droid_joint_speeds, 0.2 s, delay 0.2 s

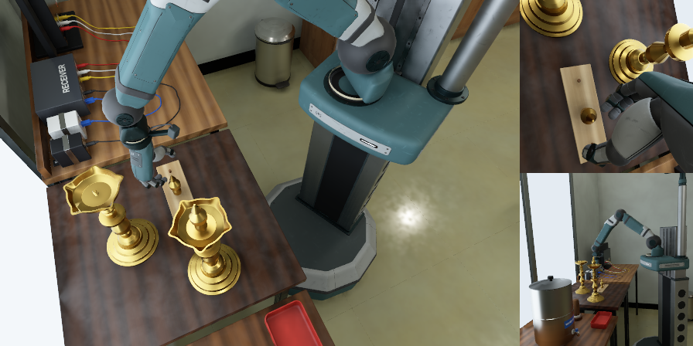R joints 35 43 101 35 -45, 435 -275 142, -59 -11 -80, 79 13 -60, 52, tips 15 13 124, 21 80 125, 4 80 125. Torso joints 697. Base. Camera 670 217 855, -43 -35 -83, -64 77 1

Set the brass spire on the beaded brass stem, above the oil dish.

[0.00, 0.02, -0.02, 0.00, -0.02, 0.46, 0.000, 0.000, 0.000, 0.000, 0.000, 0.000, 0.000, 0.000, 0.000, 0.000, 0.000, 0.000, 0.00]
